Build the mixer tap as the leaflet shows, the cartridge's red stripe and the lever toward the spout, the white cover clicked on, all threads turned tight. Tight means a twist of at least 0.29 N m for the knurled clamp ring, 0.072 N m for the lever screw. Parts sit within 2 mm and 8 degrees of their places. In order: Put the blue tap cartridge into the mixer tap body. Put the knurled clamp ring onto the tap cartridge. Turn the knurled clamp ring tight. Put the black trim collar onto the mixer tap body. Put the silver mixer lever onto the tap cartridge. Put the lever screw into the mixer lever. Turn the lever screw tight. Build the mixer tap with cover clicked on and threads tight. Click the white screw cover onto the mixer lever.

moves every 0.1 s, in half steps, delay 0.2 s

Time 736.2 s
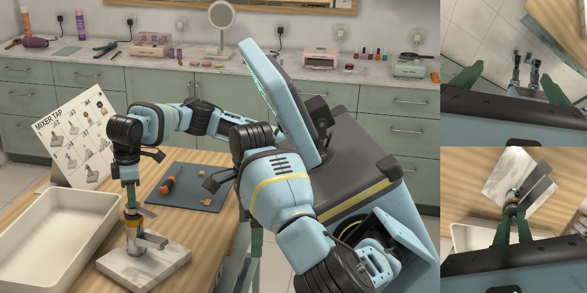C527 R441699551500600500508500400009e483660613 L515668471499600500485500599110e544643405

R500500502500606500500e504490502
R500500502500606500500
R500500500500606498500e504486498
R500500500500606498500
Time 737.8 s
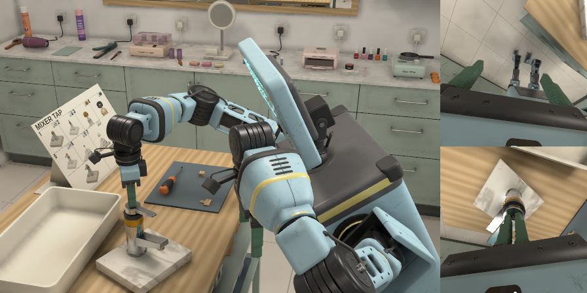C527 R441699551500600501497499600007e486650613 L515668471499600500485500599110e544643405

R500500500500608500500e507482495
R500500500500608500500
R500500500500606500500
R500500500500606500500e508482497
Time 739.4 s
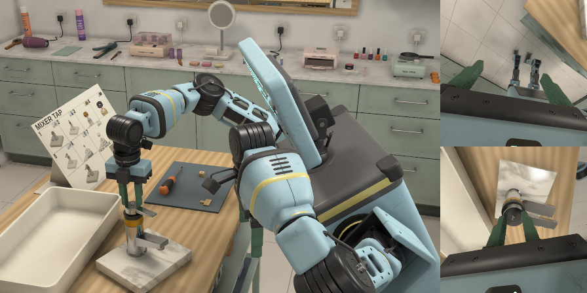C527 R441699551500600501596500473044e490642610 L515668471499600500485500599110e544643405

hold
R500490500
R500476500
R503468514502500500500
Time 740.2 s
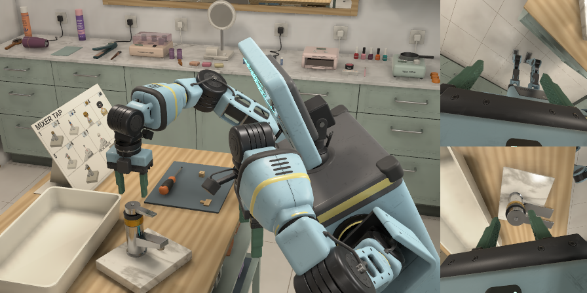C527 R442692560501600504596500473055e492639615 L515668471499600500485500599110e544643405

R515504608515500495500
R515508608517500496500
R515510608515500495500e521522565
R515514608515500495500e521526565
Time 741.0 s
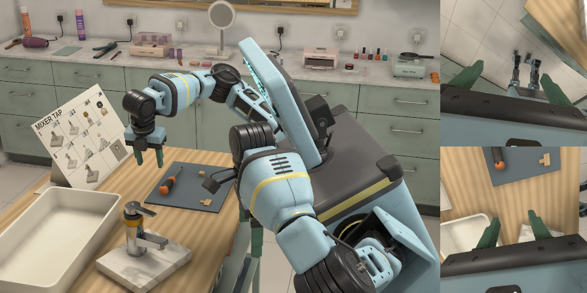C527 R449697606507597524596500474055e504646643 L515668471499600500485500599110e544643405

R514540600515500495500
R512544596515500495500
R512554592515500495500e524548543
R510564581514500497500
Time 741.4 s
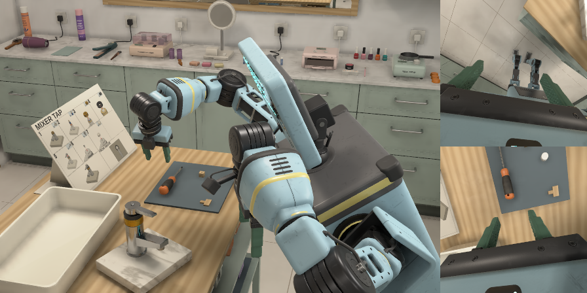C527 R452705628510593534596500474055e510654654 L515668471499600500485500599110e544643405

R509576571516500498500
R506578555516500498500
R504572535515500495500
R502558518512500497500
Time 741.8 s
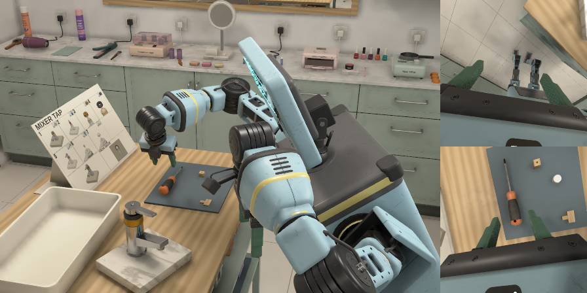C527 R455720643512589545597500474055e513664660 L515668471499600500485500599110e544643405

R501542508510498499500
R502524502506498499500
R500510500
hold
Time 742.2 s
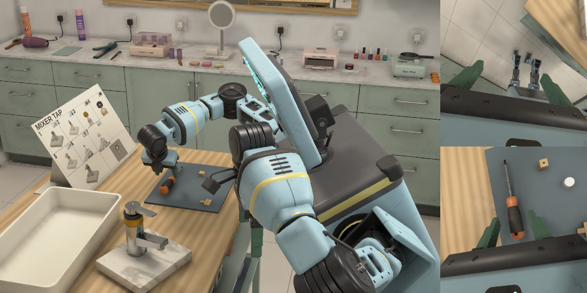C527 R455730646513585551597500475055e511667659 L515668471499600500485500599110e544642405

hold
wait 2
R498512502500502500500e496494496
R496528502
R496540502
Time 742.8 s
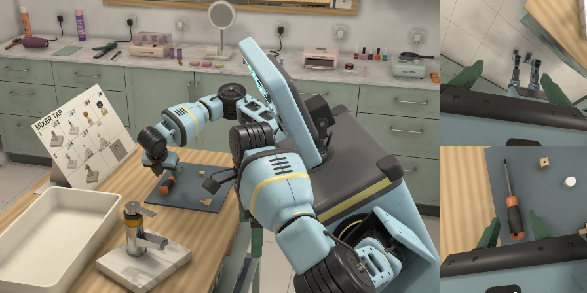C527 R455731646513585551597500475055e510666658 L515668471499600500485500599110e544642405

R500544500500502500500
R500538500
R500526500
R500514500
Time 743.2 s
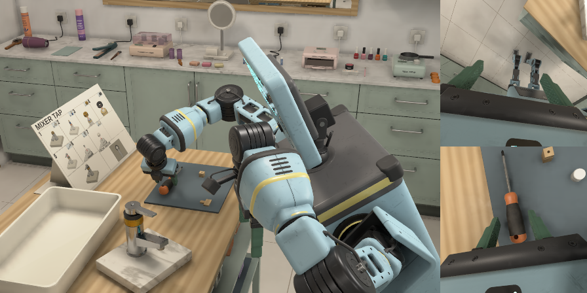C527 R455739646514585551596500473055e508669657 L515668471499600500485500599110e544643405

hold
hold
hold
R500500500500500500460
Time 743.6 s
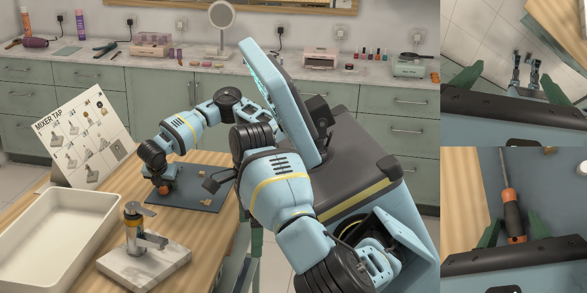C527 R455742646514585551596500473055e508670657 L515668471499600500485500599110e544642405

R500500500500500500460
R500500500500500500460
R500500500500500500463
hold
hold
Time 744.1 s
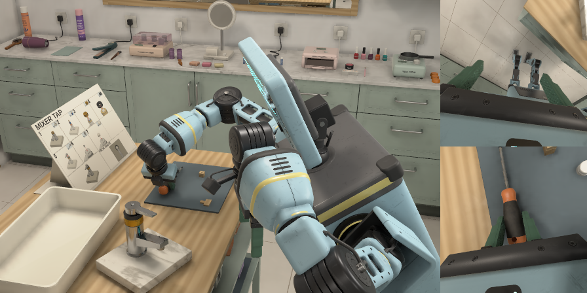C527 R455742646514585551596500473033e508670657 L515668471499600500485500599110e544643405

R500490500
R500476500
R500452498496498500500
R498426496490494501500
R499410492481490504500
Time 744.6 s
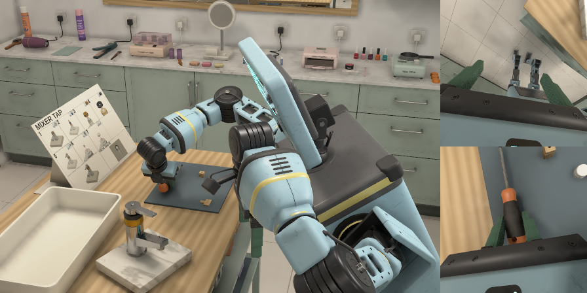C527 R455736646514585550596500474033e510668658 L515668471499600500485500599110e544643405

R497402486475486505500
R497400476469484505500
R493400467467484505500
R492402461467484505500e510472499
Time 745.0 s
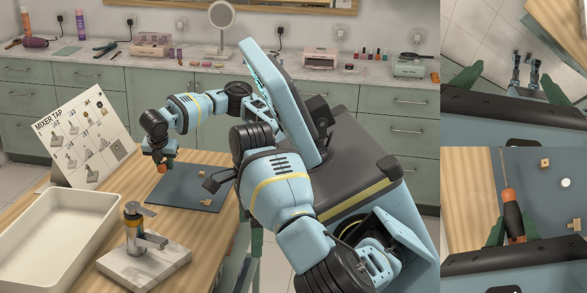C527 R454716643506594535599500483033e517665663 L515668471499600500485500599110e544643405

R493404453468482503500e503468492
R492406443468482501500e494468485
R491412437468484501500e488470481
R489416429468484501500e481468474
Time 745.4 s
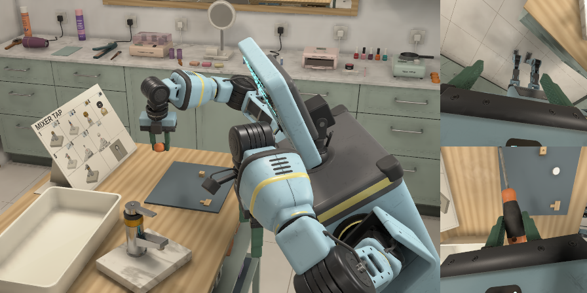C527 R452695633501599511600499496033e517659661 L515668471499600500485500599110e544643405

R490422423468482499500e477468469
R491426415468482497500
R490434408468484497500
R488440406468484497500
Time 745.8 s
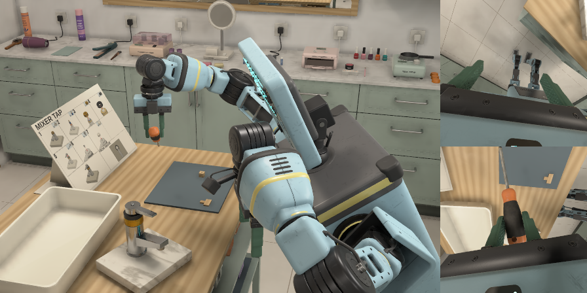C527 R449678616502599486600499509033e512652655 L515667471499600500485500599110e544643405

R488446402466482494500
R489452398467482492500e465482450
R489458396469484493500e465484448
R489460394469484493500e462490444
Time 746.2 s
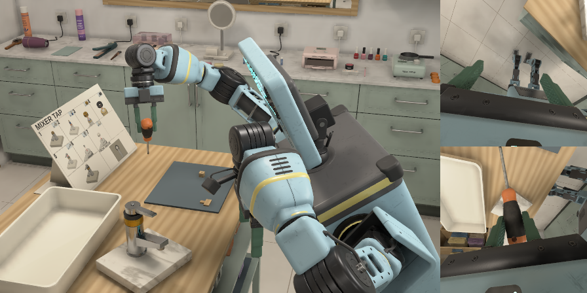C527 R446666595509593463598499521033e504648645 L515668471499600500485500599110e544643405

R489466394467484490500e460498441
R489472394467484488500e458504437
R489478394469482489500e459508431
R490484402469482489500e461512434
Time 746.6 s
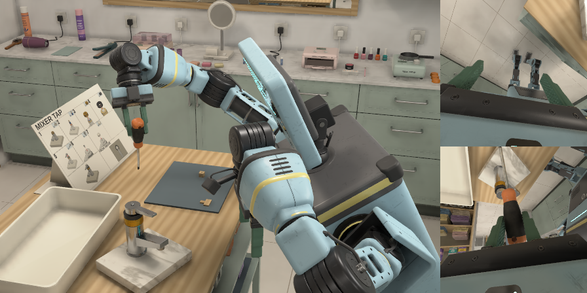C527 R444658572520580444594499533033e496647632 L515668471499600500485500599110e544643405

R493488415469484487500e464522440
R495494435473486487500e467532448
R497500455481490490500e474530461
R499500476487494493500e484518478
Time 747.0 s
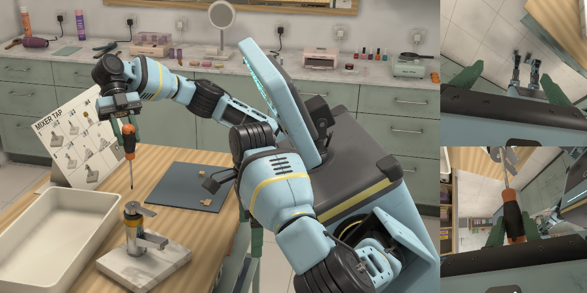C527 R441655553535564431589500545033e487651618 L515668471499600500485500599110e544643405

R501500492
hold
hold
hold
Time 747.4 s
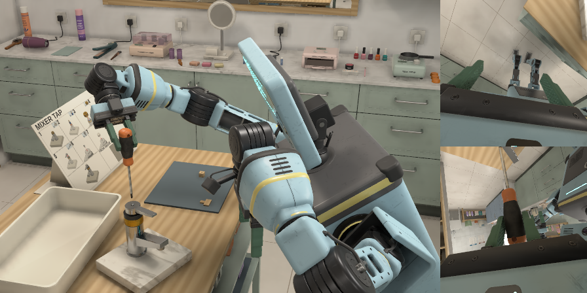C527 R441655550539558429588500547033e486654616 L515668471499600500485500599110e544643405

R498502500
R498506500
R500510498
R500512500
R500512500
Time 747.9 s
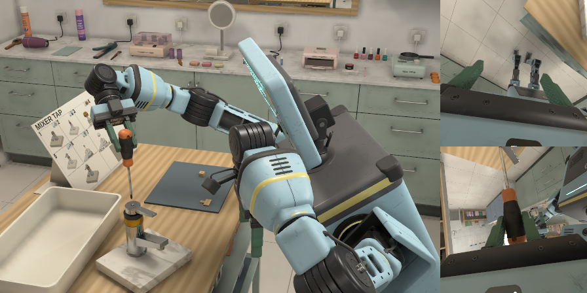C527 R441657550539559429588500547033e485654616 L515668471499600500485500599110e544643405

R498510500
R500510500
R500512500
R500510500
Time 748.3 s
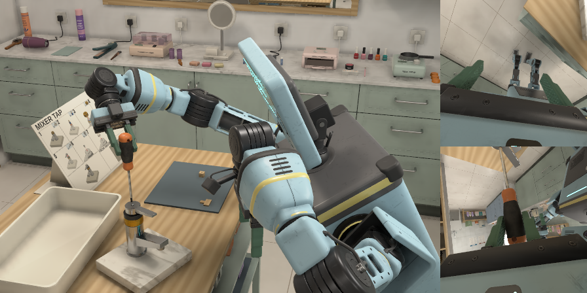C527 R441659550538559429588500547033e485656617 L515668471499600500485500599110e544643405

hold
R498508502
hold
hold
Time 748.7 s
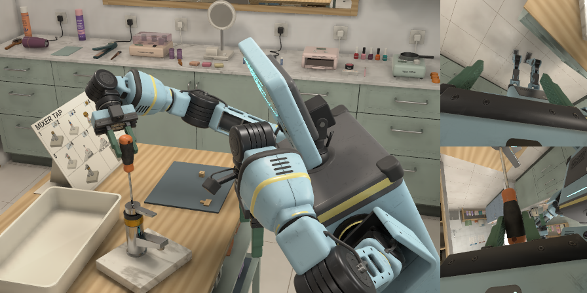C527 R441660550539558428588500547033e485657618 L515668471499600500485500599110e544643405

R498506500504514500500
R496506500504528500500e513514550
R496506502502532500500
R496506502502534500500
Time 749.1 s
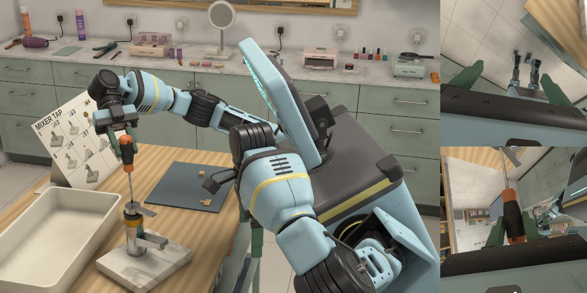C527 R441660549531558425592500538033e487658623 L515668471499600500485500599110e544643405

R496506502502534500500
R496504502502534500500
R496504502502534498500
R496504502504534498500
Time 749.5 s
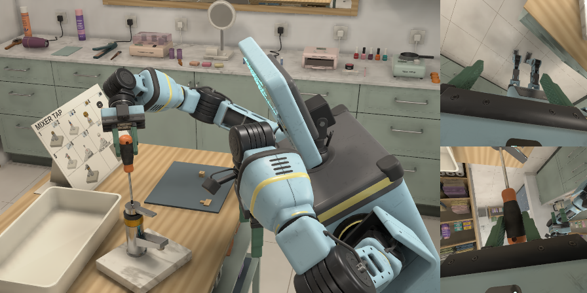C527 R441660550512557419599500514033e492660634 L515668471499600500485500599110e544643405

R496504500504536498500
R498504502504536498500e531482533
R498504502502536498500
R496504502502534498500
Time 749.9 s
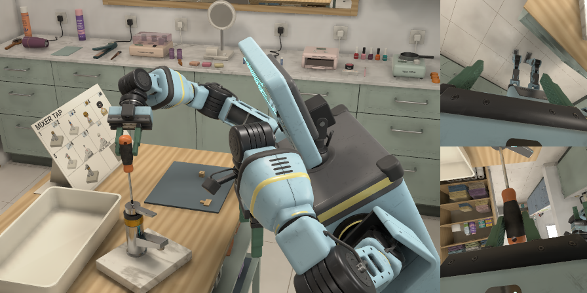C527 R440660549491558419599500489033e497658642 L515668471499600500485500599110e544643405

R498504502504522498500
hold
hold
R498504502502502498500
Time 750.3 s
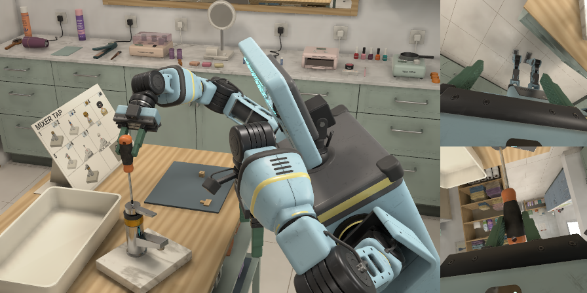C527 R440660549479558421597500474033e500656645 L515668471499600500485500599110e544643405

R500502502
R500488502
R499472506
R503462524508502499500
R511454551514502499500
R516484582524500497500
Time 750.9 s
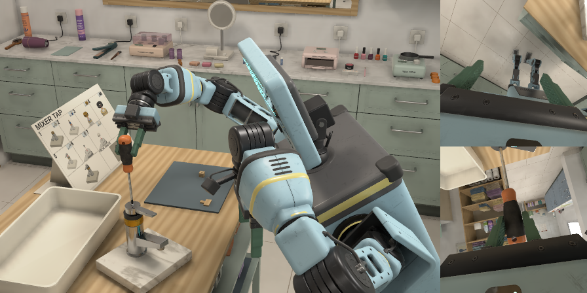C527 R439660550480560422597498474033e501654644 L515668471499600500485500599110e544643405

R513510602529500493500e526488523
R510524612531500491500e529492527
R514528612533500491500e526496525
R516534612533500491500e524502525
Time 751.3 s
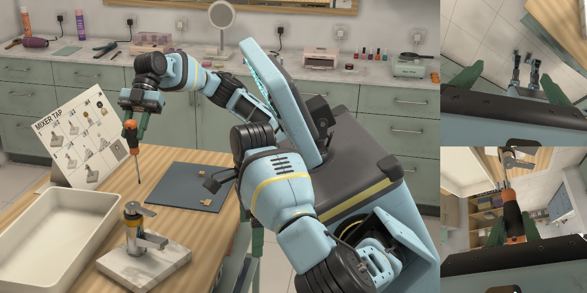C527 R443656569481573434596500473033e506651649 L515668471499600500485500599110e544643405

R515540610533500491500e522504522
R513546608533498491500
R513554606533498491500
R513560602533500491500
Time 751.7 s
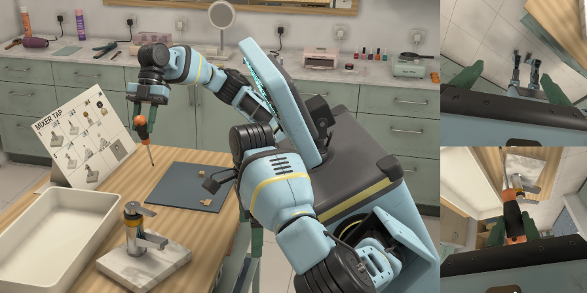C527 R446664593487588454596500473033e511653654 L515668471499600500485500599110e544643405

R514566598533500491500
R512572592533500489500
R511578588533500489500e518520520
R510584579533500491500e518522520
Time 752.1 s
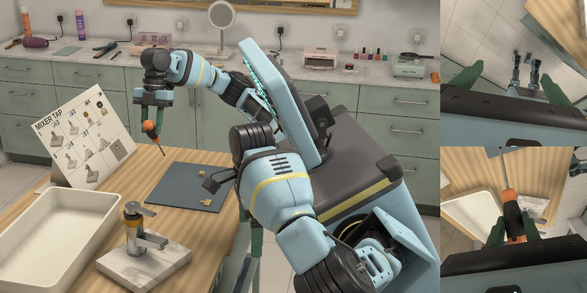C527 R450677615493597476596500473033e515658659 L515668471499600500485500599110e544643405

R508586573533500491500e514526518
R509592565533500491500e510530515
R508596557533500491500e507526511
R505600549533500491500e501524506
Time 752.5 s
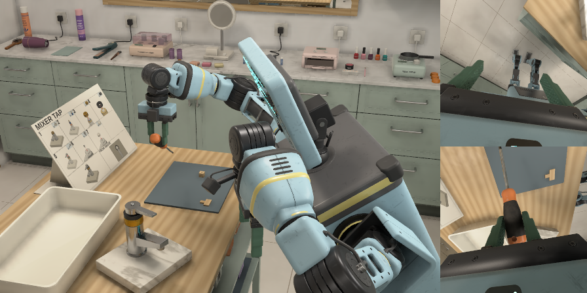C527 R452696632501600500596500473033e518663663 L515668471499600500485500599110e544643405

R504600541531500493500e494522501
R505604533531500493500
R505602527533500491500
R502590518533500491500
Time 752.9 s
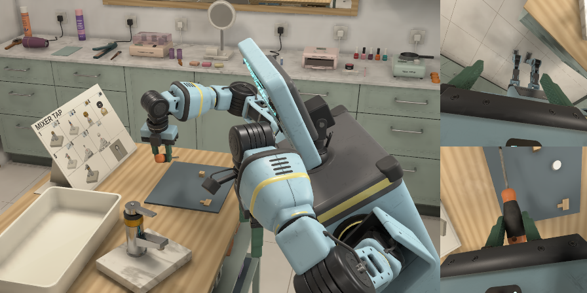C527 R454718642507597524596500473033e518669664 L515668471499600500485500599110e544643405

R501574512531500493500
R501552508525500495500
R502534504519500496500e476502481
R502516502e483496486
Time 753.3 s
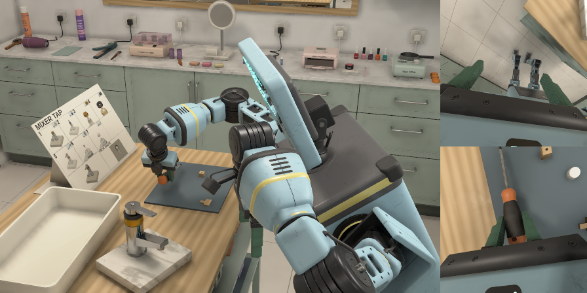C527 R455736646513588546596500473033e511672660 L515668471499600500485500599110e544643405

R500504500
hold
hold
hold
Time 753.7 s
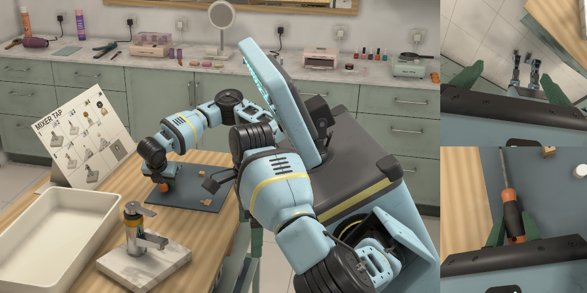C527 R455739646514585551596500474033e509672659 L515668471499600500485500599110e544643405

hold
R500504500
R500508502
R500510502
R500512502
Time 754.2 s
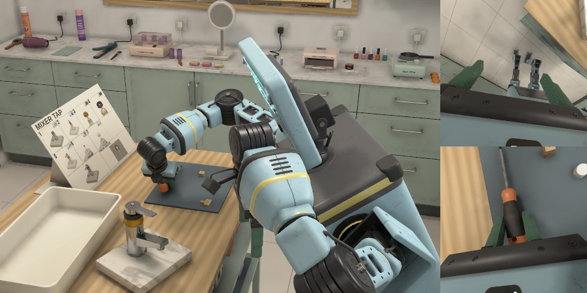C527 R455740646514585551596500473033e509672659 L515668471499600500485500599110e544643405

R502510500
hold
R500502500500500498500
hold
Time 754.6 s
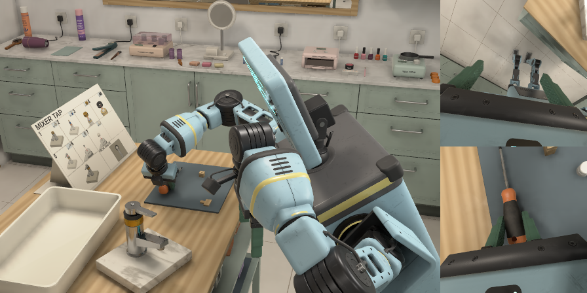C527 R455741646513585552596501474033e509673658 L515668471499600500485500599110e544643405

hold
R502502500498500502511
hold
R500502500
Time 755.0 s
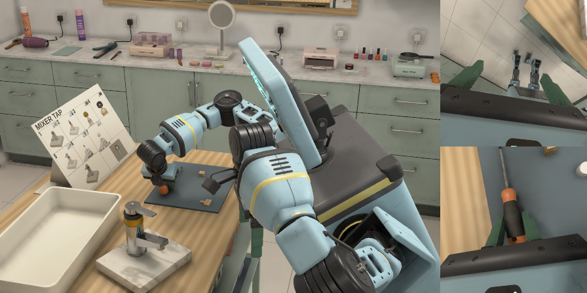C527 R455742646514585551596500474037e509673658 L515668471499600500485500599110e544643405

hold
R500494500
R500480500
R500462500
R504448500
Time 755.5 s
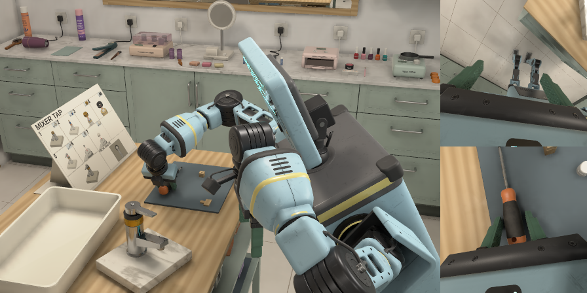C527 R455741646514585551596500474044e509672659 L515668471499600500485500599110e544643405

R520448504498500500500
R549464511490498501500
R573482516481494504500
R587492517473490507500
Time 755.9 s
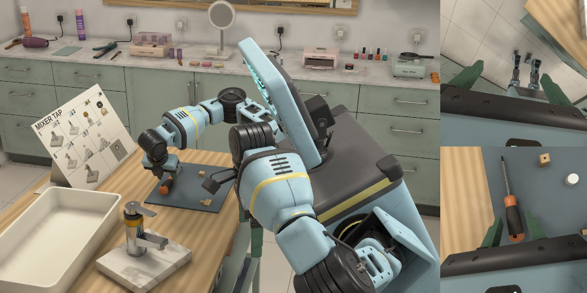C527 R458731647513586549597500474044e516671663 L515668471499600500485500599110e544643405

R593500516467490507500
R593506514463490506500
R583510513463488504500
R571514510463488504500
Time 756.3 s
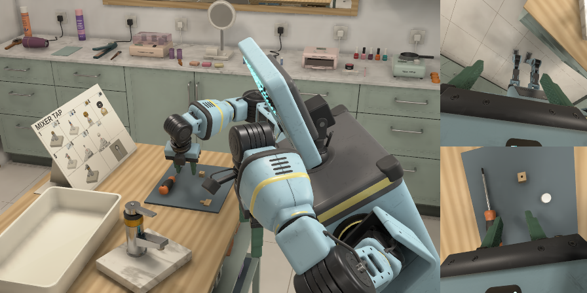C527 R477729650506595531598500481044e542682675 L515668471499600500485500599110e544643405

R554514506465490504500
R534516504474492501500
R516514500484494500500
R506508499
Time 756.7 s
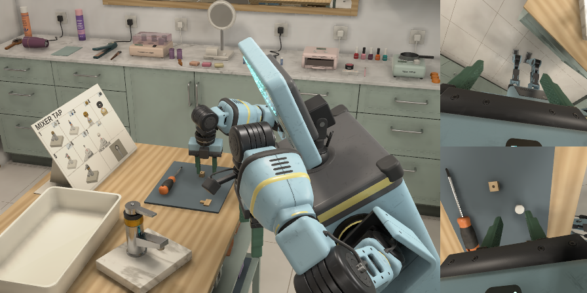C527 R491732651500600505599501489044e561692677 L515668471499600500485500599110e544643405

R502502500498500500500
hold
hold
R500510500500500500496
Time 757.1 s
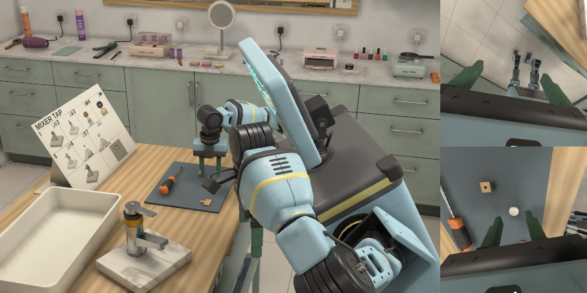C527 R492733651500600500600500490044e563693677 L515668471499600500485500599110e544643405

R500524498
R500534498
R498536500
R500532500
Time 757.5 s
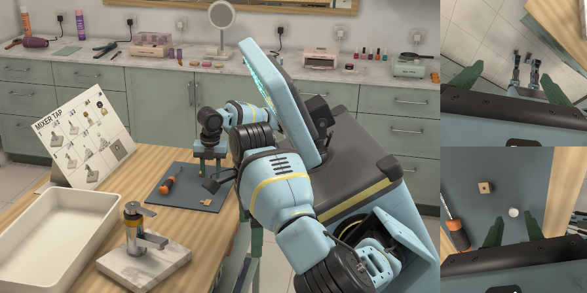C527 R492737651500600500600500490040e564693677 L515668471499600500485500599110e544643405

R500522500
R500512500
hold
hold
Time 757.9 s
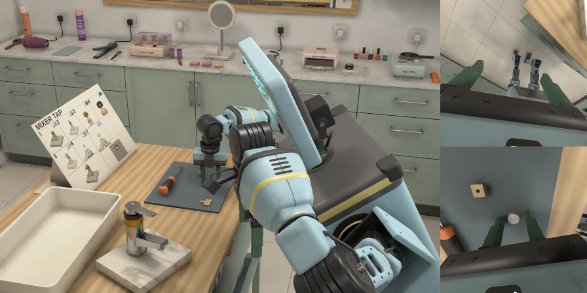C527 R492743651500600500600500490040e564692677 L515668471499600500485500599110e544643405

hold
hold
hold
R500498500
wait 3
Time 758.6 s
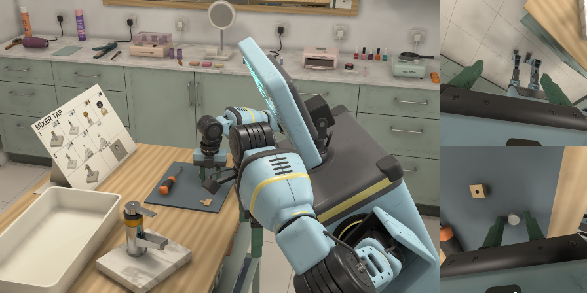C527 R492743651500600500600500490040e564692677 L515668471499600500485500599110e544643405

R500500500500500500460
hold
hold
hold
hold
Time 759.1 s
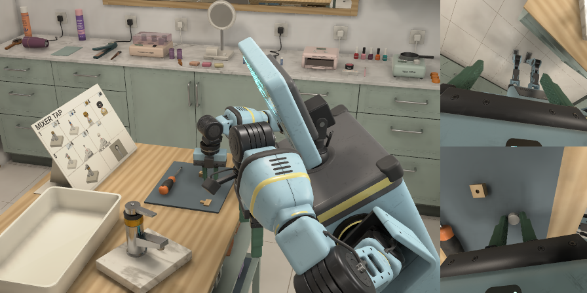C527 R492743651500600500600500490021e564692677 L515668471499600500485500599110e544643405

hold
R500492500
R500476500
R498454496
R495430491
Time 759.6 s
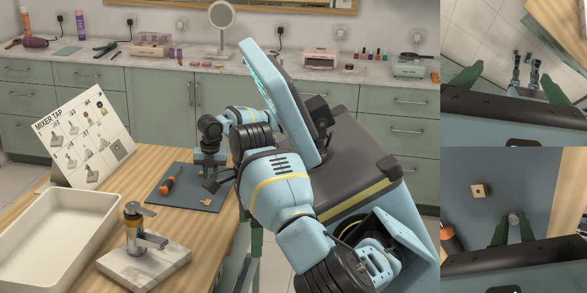C527 R492740651500600500600500490021e564692677 L515668471499600500485500599110e544643405

R490416481
R483412466
R477416451
R472424439
